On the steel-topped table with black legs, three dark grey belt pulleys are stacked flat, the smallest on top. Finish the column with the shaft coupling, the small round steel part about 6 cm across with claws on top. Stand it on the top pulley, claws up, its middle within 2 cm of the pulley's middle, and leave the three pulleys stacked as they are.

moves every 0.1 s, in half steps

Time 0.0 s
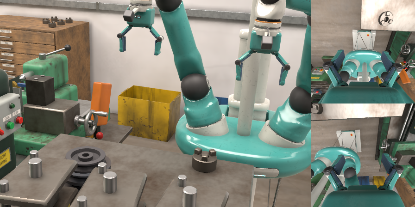C520 R490562535500600500404500529096e512527599 L570569491500600500404500529096e623530535

R500498500 L500498500
R509504495498498500500
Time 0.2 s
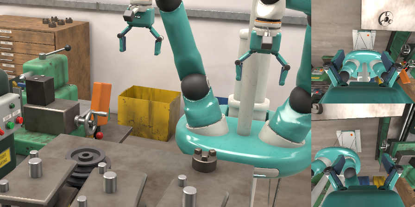C520 R490562535500600500404500529096e512527599 L570569491500600500404500529096e623530535

R522514487496496499500
R540526475492492501500
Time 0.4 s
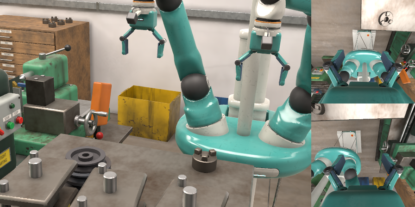C520 R493565533500600498404501527096e512526600 L570569491500600500404500529096e623530535

R556536463488488502500
R567546455486486502500
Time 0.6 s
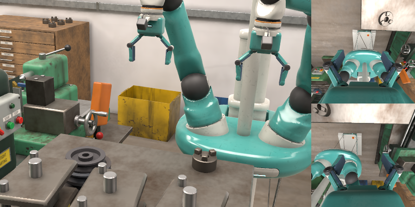C520 R499569528499600493402501522096e513526601 L570569491500600500404500529096e623530535

R574554450484484500500
R576558444482484500500
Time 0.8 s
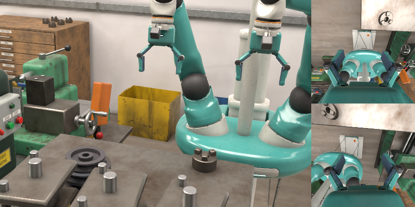C520 R505574524499599489402501517096e513526601 L570569491500600500404500529096e623530535

R577560442482484500500
R575562442482482500500
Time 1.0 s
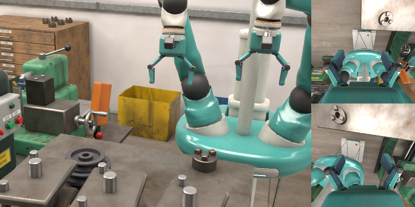C520 R513581518500599483401502512096e514526599 L570569491500600500404500529096e623530535

R571564441482482500500
R565566438482482500500
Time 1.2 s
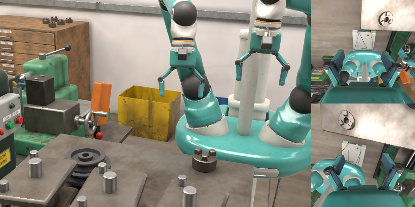C520 R523590510501597475400502503096e514526596 L570569491500600500404500529096e623530535

R561568436482484500500
R553568439482484500500
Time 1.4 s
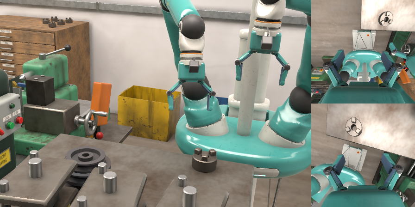C520 R529597503502595470400502497096e515526591 L570569491500600500404500529096e623530535

R542564443484486502500
R531554452486488500500
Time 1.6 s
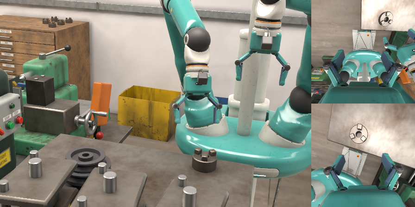C520 R533604497503594465400500492096e516526585 L570569491500600500404500529096e623530535

R522544461488490500500
R510532471492492501500
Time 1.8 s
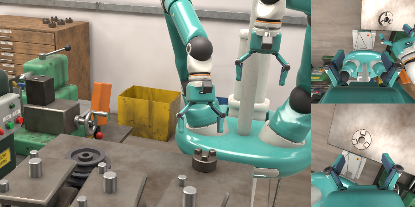C520 R535609493504592462401500489096e517527581 L570569491500600500404500529096e623530535

R505520480494494499500
R502510488
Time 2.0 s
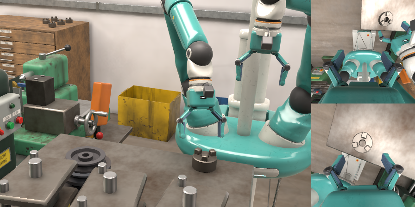C520 R535611491506592460401500487096e517528578 L570569491500600500404500529096e623530535

hold
hold
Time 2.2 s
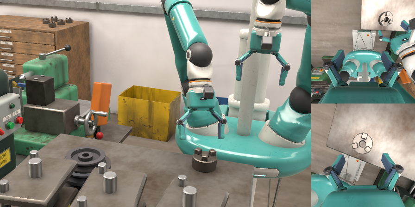C520 R535611491506591460401500487096e517528578 L570569491500600500404500529096e623530535

hold
hold
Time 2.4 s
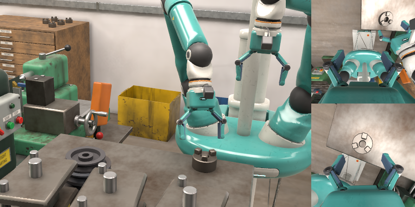C520 R535611491506591460401500487096e517528578 L570569491500600500404500529096e623530535

R500496502
R500494502
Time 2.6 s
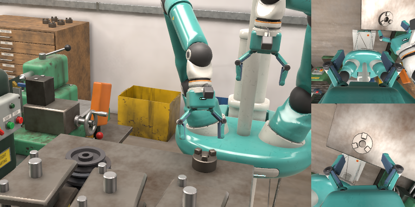C520 R535611491506591460401500487096e517528578 L570569491500600500404500529096e623530535

hold
hold
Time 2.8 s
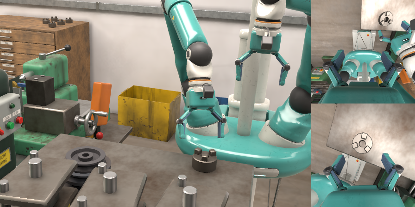C520 R535611491506591460401500487096e517528578 L570569491500600500404500529096e623530535

R502500498
R503512490
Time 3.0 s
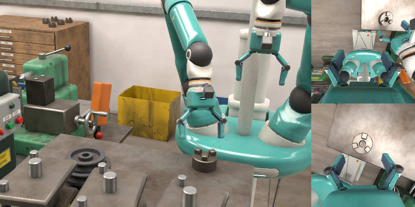C520 R535611491506591460401500487096e517528578 L570569491500600500404500529096e623530535

R505524478
R504534470
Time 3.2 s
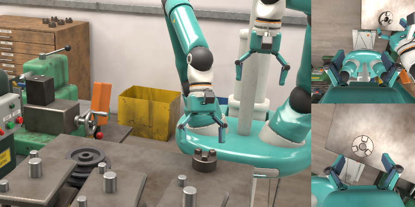C520 R536614488506591460401500487096e517529575 L570569491500600500404500529096e623530535

R507538467
R506532471
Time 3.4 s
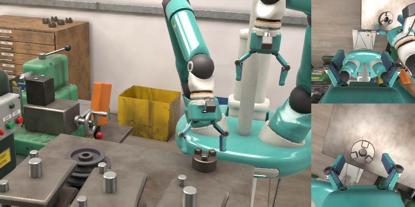C520 R536619484506592460401500487096e517530569 L570569491500600500404500529096e623530535

R503524478498500500460
R502516486498500500460
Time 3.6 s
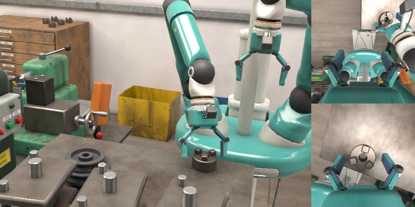C520 R537621482506591460401500487095e518532566 L570569491500600500404500529096e623530535

R501508492500500500460
R501502496500500500460
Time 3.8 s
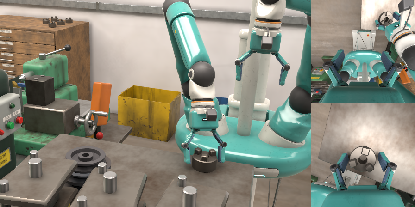C520 R537622481506591460401500487074e518532564 L570569491500600500404500529096e623530535

R500498500500500502460
R500498502500500502460
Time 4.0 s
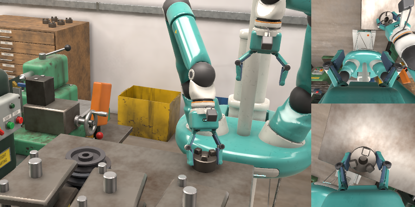C520 R537622481506591460401500487066e518532564 L570569491500600500404500529096e623530535

R500498502500500500490
R500498502500500500490
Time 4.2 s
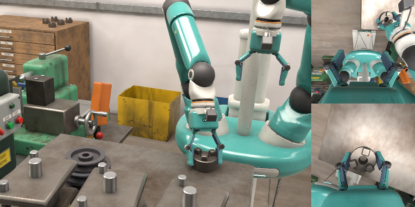C520 R537622481506591460401501487066e518532564 L570569491500600500404500529096e623530535

R500498502500500502490
hold
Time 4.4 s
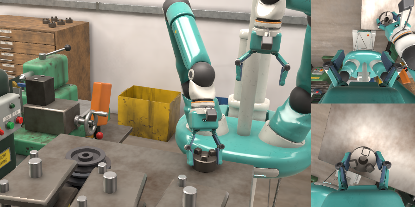C520 R537622481506591460401500487065e518532564 L570569491500600500404500529096e623530535

hold
R496482501500504502500
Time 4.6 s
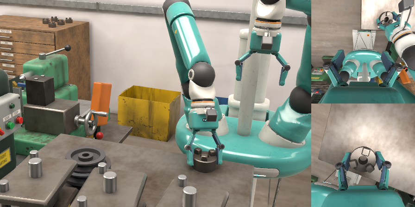C520 R537622481506591460401500487065e518532564 L570569491500600500404500529096e623530535

R490464499500508502500
R473446490498512500500
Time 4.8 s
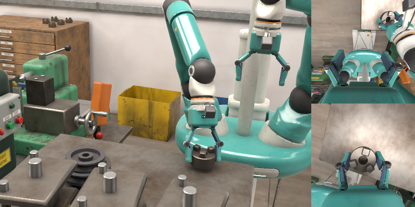C520 R535619480504592460400500491065e518532565 L569569491500600500404500529096e623530535

R453436487498516500500 L501496504
R428438482498520500500
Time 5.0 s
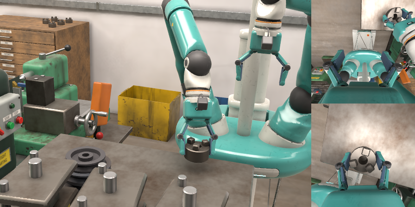C520 R529613479501591459400500497065e517531567 L570569491500600500404500529096e623530535

R412446478500522500500
R405456475500524500500
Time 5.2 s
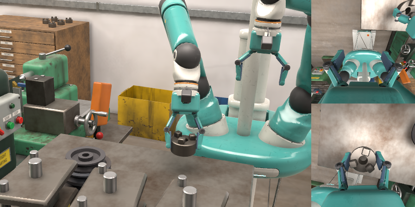C520 R519608476498592460400500506065e515532568 L569569491500600500404500529096e623530535

R401462472500524500500
R401466472500524502500
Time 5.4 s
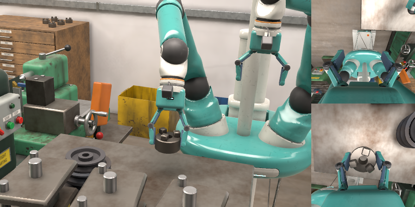C520 R508605473495592461401501514065e513533567 L570569491500600500404500529096e623530535

R399468474498524502500
R399472474498524502500
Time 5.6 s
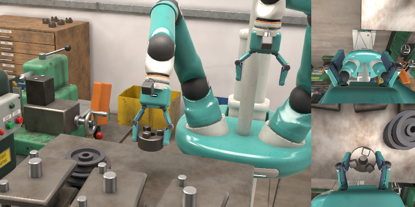C520 R500603471492592461402500521065e510535564 L569569491500600500404500529096e623530535

R399476474498524502500
R399480472500524502500
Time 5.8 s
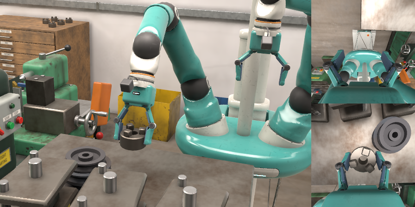C520 R486601467487592462405500532065e508538561 L569569491500600500404500529096e623530535

R399482472500524500500
R409486475498522500500
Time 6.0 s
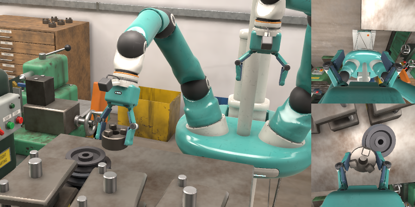C520 R475600464485592463408501540065e505542556 L569569491500600500404500529096e623530535

R420490479498520502500
R435492485500516502500
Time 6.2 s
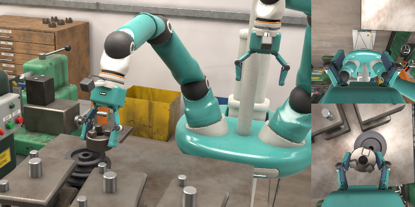C520 R467600462482592464411500546065e503547552 L569569491500600500404500529096e623530535

R449496487500512502500
R467498491498508502500
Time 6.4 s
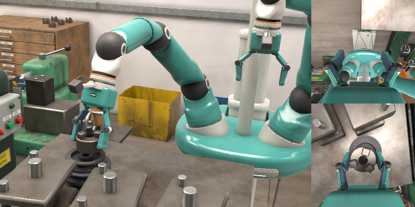C520 R462601461480592465413500549065e501551548 L569569491500600500404500529096e623530535

R480496495
R494492501498502502500
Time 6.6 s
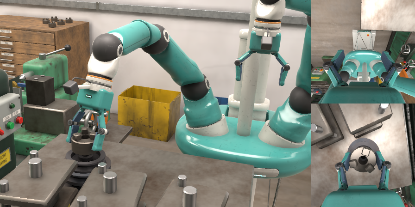C520 R460601460480591465413500550065e500553547 L569569491500600500404500529096e623530535

hold
hold
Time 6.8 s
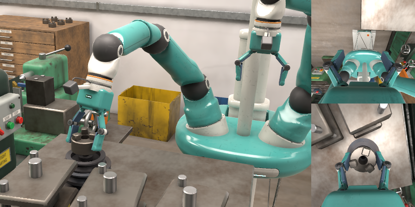C520 R460601460479591465414500551065e500553547 L569569491500600500404500529096e623530535

R502490502500500500500
hold
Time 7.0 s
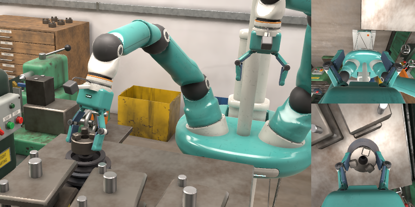C520 R460601460479591465414500551065e500553547 L569569491500600500404500529096e623530535

hold
hold
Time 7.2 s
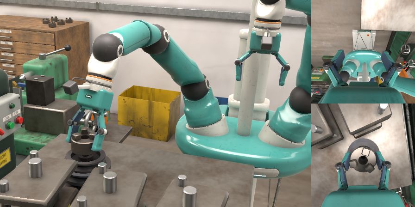C520 R460601460479591465414500551065e500553547 L569569491500600500404500529096e623530535

hold
R501490504
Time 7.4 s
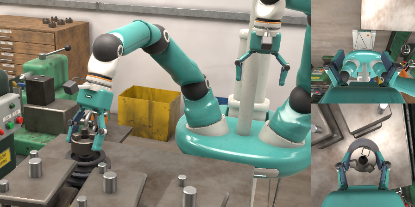C520 R460601460479591465414500551065e500553547 L569569491500600500404500529096e623530535

R503490505
R503490505
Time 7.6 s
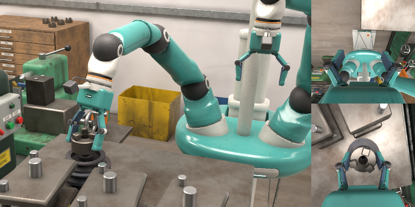C520 R460601460479591465414500551065e500553547 L569569491500600500404500529096e623530535

hold
R501490504
